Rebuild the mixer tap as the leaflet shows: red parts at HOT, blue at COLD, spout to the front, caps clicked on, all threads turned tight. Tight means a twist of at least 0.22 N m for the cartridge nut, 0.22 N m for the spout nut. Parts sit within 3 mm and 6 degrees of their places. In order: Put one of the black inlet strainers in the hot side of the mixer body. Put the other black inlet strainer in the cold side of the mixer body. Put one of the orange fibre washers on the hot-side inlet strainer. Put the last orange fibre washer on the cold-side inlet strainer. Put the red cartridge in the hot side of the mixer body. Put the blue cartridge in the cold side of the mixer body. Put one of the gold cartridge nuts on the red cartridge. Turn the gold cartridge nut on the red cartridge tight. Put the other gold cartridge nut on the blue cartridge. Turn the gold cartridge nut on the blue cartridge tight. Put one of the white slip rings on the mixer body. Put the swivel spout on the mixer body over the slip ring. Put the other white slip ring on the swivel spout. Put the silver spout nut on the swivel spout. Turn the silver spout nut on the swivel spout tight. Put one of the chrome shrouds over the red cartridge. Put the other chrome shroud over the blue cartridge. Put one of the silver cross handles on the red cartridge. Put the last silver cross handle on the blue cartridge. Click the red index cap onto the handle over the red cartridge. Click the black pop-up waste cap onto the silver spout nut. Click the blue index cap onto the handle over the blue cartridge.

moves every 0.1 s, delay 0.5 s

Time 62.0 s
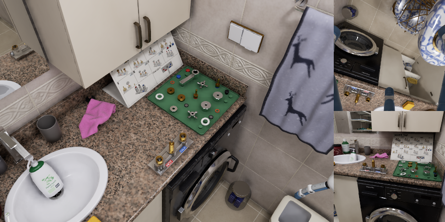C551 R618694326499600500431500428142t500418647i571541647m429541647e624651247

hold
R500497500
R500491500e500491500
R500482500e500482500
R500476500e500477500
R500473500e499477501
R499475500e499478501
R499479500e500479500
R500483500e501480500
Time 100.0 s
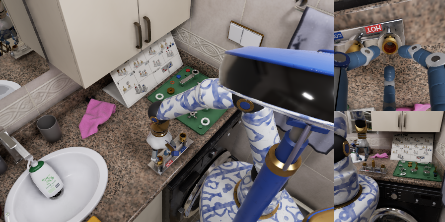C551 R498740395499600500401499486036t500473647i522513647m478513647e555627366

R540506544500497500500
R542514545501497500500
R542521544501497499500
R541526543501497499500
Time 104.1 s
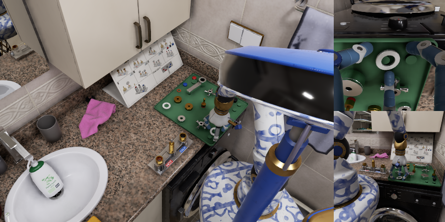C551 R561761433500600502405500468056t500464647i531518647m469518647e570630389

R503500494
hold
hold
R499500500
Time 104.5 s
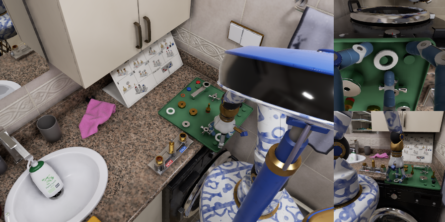C551 R565761425500600501405500468056t500464647i531518647m469518647e572628385

R498498501
R499495501
R499490502t500502500i497498500m503499500
R498483504500502500500t500509500i492496500m508496500
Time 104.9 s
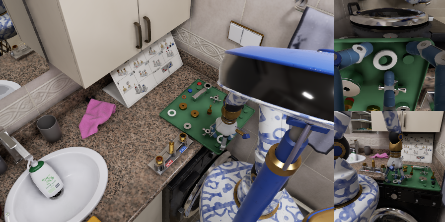C551 R566761423500600501405500468056t500464646i531518647m469518647e573627384

R495478509500504500500t500512500i489494500m511494500
R490479517500509500500t500512500i489494500m510494500
R484483526500514500500t500503499i496497499m504498499
R478485536499517500500t500506498i492495497m508495497e484507512
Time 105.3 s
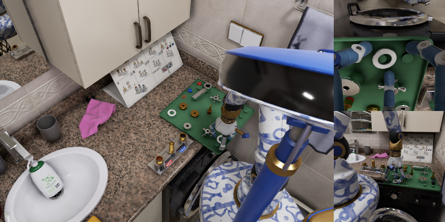C551 R565760423500600501405500468057t500463647i531518647m469518647e573627383

R474486544499518500500t500501500i499499500m500499500
R471486549500518500500t500504500i496498499m504498499
R469487553501519500500t500505499i494497498m506497498
R468492554501519500500t500499501i501501501m499501501
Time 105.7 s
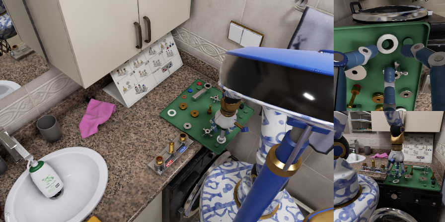C551 R563752427500600501403500475035t500474647i522513647m478513647e574625378

R468499555501518501500t500501500i498499500m502499500
R470505552501518501500t500499501i504502502m496502502
R472508548501518501500
R475510542501519501500
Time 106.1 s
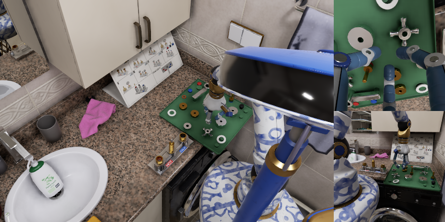C551 R553745445500600500400500501026t500478646i518510646m482510646e566629386

R479509536501519501500
R484507528501518501500
R488507522501517500500
R492505515501514500500
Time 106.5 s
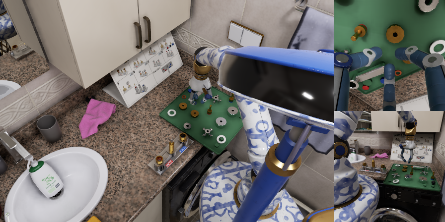C551 R539744468501600500404501529022t500479646i516509646m484509646e557641400

R495503509501509501500
R498501504501505501500
hold
R500500500501500500500
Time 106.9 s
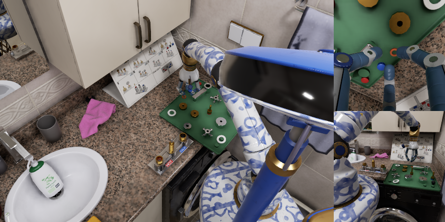C551 R530747484500600499416501554025t500479646i518510647m482510647e550656411

hold
hold
R500503501
R501507502
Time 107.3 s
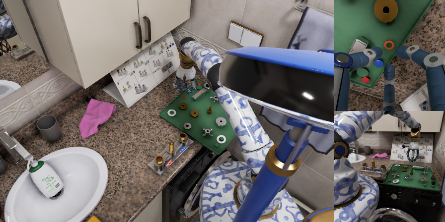C551 R527749488500600500425500566026t500479646i518510647m482510647e548661414

R501513502
R501518501
R500519501
R500517500
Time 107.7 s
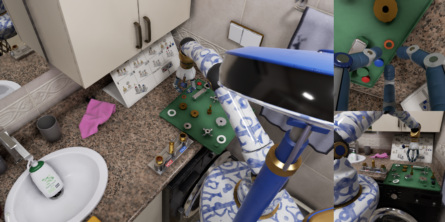C551 R527749488500600501425500566026t500479646i518510647m482510647e548661414

R500514500
R500511500e496506501
R500507500
R500504500
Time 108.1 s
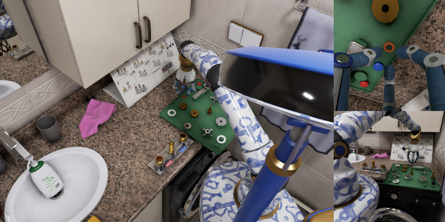C551 R527754489500600500425500566026t500479646i518510647m482510647e548663416

hold
hold
Rt500502500i497499500m502499500
Rt500505500i496498500m504498500
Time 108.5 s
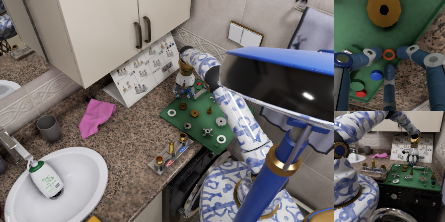C551 R527760489500600500425500566026t500479646i518510647m482510647e547667417

Ri496498500
Rt500505500i496498500m504498500
Rt500505500i496498500m504498500
Rt500505500i496498500m504497500
Rt500501499i498499499m502499499
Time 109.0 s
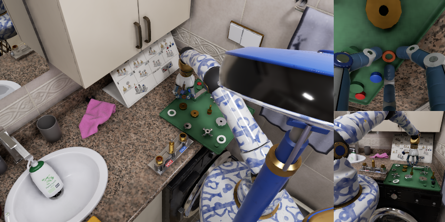C551 R527761489500600501425500566025t500479646i518510647m482510646e546667417

Rt500504497i494497496m506496496
Ri493496496m507496496
Rm506497497
Rt500503499i494497497m506497497
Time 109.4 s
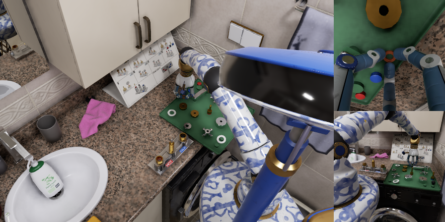C551 R527761489500600501425500566015t500485647i514508647m486508647e546667417

Rt500503499i493497497m507497497
Rt500504498i492496496m508496496
Rt500505498i491495495m509495495
hold
hold
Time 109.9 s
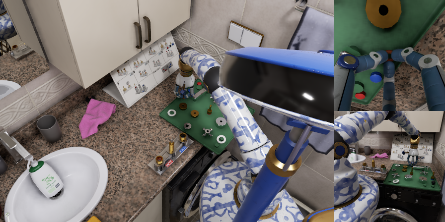C551 R527761489500600501425500566008t500490645i511506645m489506645e546667417

R501500499
hold
R500499500
R500497500
R500494500
R500490500
R500486498
R500483495500499500500
R499482487500497500500
